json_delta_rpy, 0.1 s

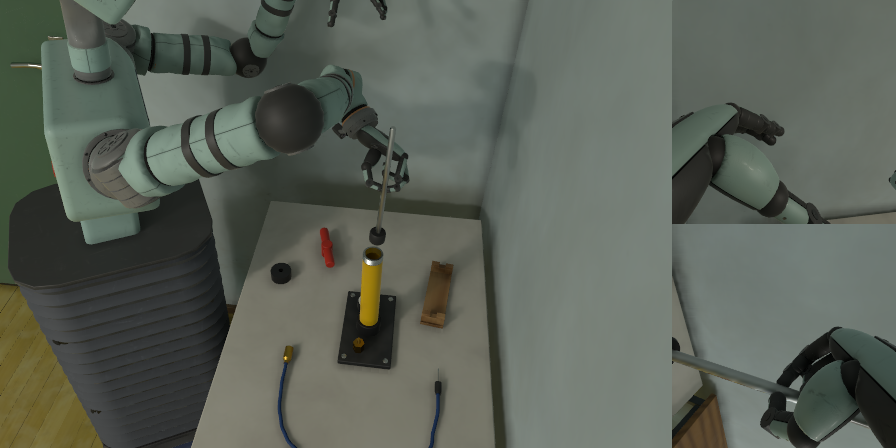R 455 -335 1127, -36 -69 -63, 89 -47 1, 1, tips 14 28 90, 16 45 92, 6 38 52. L 522 -23 1300, -13 -80 -59, -94 28 -18, 81, tips 13 10 103, 18 -89 104, 3 -90 105. Base. Camera 96 -1040 1799, 26 68 -69, 94 -35 0

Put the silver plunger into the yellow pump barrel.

{"right": {"position": {"x": -3.9, "y": -1.8, "z": 0.2}, "rotation": {"roll": -0.3, "pitch": 0.0, "yaw": -0.1}, "grip": 0.00}, "left": {"position": {"x": 0.4, "y": 0.0, "z": -0.2}}}
